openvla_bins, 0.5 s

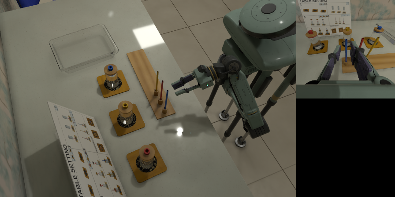R 130 -42 1191, -89 41 19, -27 -82 51, 28. Base. Camera 2236, 2 -53 -85

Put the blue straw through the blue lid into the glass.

107 136 133 126 123 133 59 128 128 128
